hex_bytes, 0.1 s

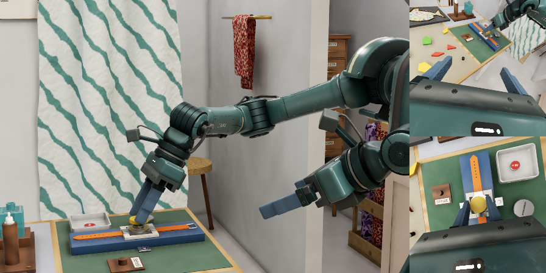R -133 376 1154, -48 86 -17, -33 1 94, 36. L 125 272 912, -71 48 52, 56 -8 83, 110. Base. Camera 433, 0 19 98, 100 1 0

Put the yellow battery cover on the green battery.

7EA80582380180281BC37800800800800800800000800800800
